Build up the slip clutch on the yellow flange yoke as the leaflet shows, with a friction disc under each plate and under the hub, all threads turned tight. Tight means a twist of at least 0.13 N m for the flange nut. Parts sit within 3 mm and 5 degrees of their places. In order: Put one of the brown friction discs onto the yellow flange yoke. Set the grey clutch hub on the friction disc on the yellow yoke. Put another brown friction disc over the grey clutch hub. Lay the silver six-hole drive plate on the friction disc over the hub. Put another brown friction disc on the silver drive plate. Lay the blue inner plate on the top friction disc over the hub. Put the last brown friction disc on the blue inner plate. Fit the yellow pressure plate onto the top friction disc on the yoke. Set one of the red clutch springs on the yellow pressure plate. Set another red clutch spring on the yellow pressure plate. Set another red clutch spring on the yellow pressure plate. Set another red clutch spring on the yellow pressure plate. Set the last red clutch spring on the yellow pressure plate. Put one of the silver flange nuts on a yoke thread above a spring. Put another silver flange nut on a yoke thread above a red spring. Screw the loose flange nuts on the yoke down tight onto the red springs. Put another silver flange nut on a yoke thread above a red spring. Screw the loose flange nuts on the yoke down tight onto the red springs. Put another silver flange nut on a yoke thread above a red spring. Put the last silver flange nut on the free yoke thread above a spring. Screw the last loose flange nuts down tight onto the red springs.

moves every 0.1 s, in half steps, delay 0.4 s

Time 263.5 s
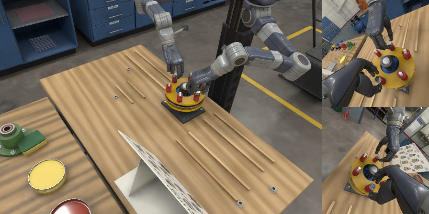C544 R524683497500600500546500411030t515524625i524569625m507569626r490540566l479539559e484643592 L548684467500600500599500490030t515475625i523431625m506430625r490460566l478460559e645655478

hold
R502498504 L500498504
hold
R492498497 L501498492
R475498482 L502498468
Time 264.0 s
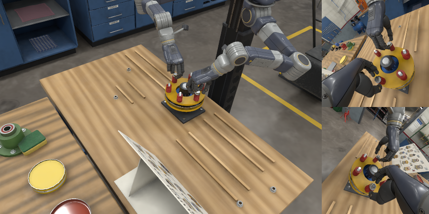C544 R524683497500600500546500411030t515524625i524570625m507569626r490540566l479539559e484643592 L548683467500600500599500490030t515475625i523431625m506430625r490460566l478460559e646655478

R476498473 L508498463
R494500472 L517498479
R528498492 L523498519e521500511
R568498526e498494500 L521498571e529504518
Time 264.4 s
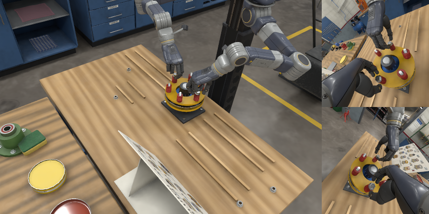C544 R523683496500600500546500411030t515524625i524570625m507569626r490540566l479539559e484643591 L548683465500600500599500490030t515475625i523431625m506430625r490460566l478460559e645655478

R562498554 L496498586
R525496575t509503500 L460500563i501508499m501501500
R469496548t507505499 L450498499i500502500
R423500493t502501500e495506514 L464500434
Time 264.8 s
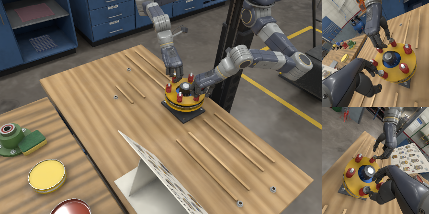C544 R524683492500600500546500411031t512524624i524570625m507569626r490540566l479539559e487642587 L551683463499600499600501491032t515475625i522426626m506431625r490460566l478460559e647655479

R433504452e510496475 L499502420i500499500
R474506436t499500500m498492498e523492450 L543502445t494497499
R531504460i499496500e521492457 L553500509
R579496513e507496486 L539496574
